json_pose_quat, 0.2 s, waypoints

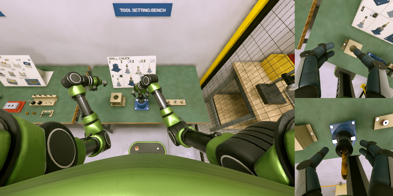R 502 52 1026, -1 0 -100, -8 -100 0, 77, tips 0 -48 146, 12 47 147, -12 47 147. L 523 339 1136, 32 11 -94, 34 -94 0, 47, tips 0 33 146, 12 -31 146, -12 -31 147. Base. Head 0 63. Camera 97 1 1809, 45 0 -90, 0 -100 0
{"right": {"position": [0.502, 0.052, 1.026], "rotation": [0.002, 0.999, -0.042, -0.004], "gripper": 0.077, "thumb": [0.000, -0.048, 0.146], "index": [0.012, 0.047, 0.147], "middle": [-0.012, 0.047, 0.147]}, "left": {"position": [0.523, 0.339, 1.136], "rotation": [0.028, -0.970, -0.168, -0.172], "gripper": 0.047, "thumb": [0.000, 0.033, 0.146], "index": [0.012, -0.031, 0.146], "middle": [-0.012, -0.031, 0.147]}, "base": [0.000, 0.000, 0.000], "head": [0.000, 1.106]}

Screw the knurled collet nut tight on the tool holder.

{"right": {"position": [0.503, 0.052, 1.026], "rotation": [0.002, 0.999, -0.038, 0.000], "gripper": 0.073, "thumb": [0.000, -0.045, 0.146], "index": [0.012, 0.043, 0.147], "middle": [-0.012, 0.043, 0.147]}, "left": {"position": [0.522, 0.340, 1.137], "middle": [-0.012, -0.032, 0.147]}}
